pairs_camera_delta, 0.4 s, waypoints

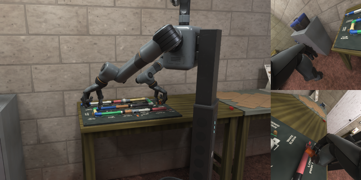R 182 88 1648, 1 97 24, 99 -4 13, 12, tips 16 30 123, 25 62 125, 6 55 125, -13 42 57. L -223 82 1217, -1 98 22, 94 8 -33, 56, tips 16 -11 123, 27 -83 124, 6 -83 124, -13 -40 67. Base. Camera 543, 0 -97 -23

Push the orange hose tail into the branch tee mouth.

R: position x=-115 y=+24 z=-91 rotation rx=-0.1 ry=-6.5 rz=-1.4 grip=-12 thumb thumb_x=+1 thumb_y=+12 thumb_z=-3 index index_x=-1 index_y=-8 index_z=-2 middle middle_x=+0 middle_y=-5 middle_z=-2 ring ring_x=+0 ring_y=-1 ring_z=+0 | L: position x=+0 y=+0 z=+0 grip=+1 thumb thumb_x=+0 thumb_y=+0 thumb_z=+0 index index_x=+0 index_y=+0 index_z=+0 middle middle_x=+0 middle_y=+0 middle_z=+0 ring ring_x=+0 ring_y=+0 ring_z=+0 | base forward=+0 left=+0 turn_left=+0.0
